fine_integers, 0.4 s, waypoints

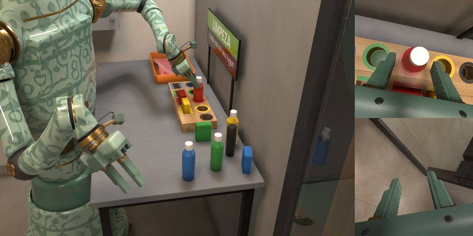R 511 -333 214, 64 0 -77, 77 -1 64, 41. L 423 407 125, 51 27 -82, 48 -88 1, 55. Base. Camera 824 -864 763, -30 80 -52, 94 35 0
51148,-33259,21419,18221,18118,6613,4118,42336,40684,12499,-27741,-7155,-8784,5512,0,0,0

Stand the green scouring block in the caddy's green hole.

51151,-33273,21412,18224,18118,6614,4118,39658,38791,16962,-27931,-7216,-8511,5512,-4,0,-2
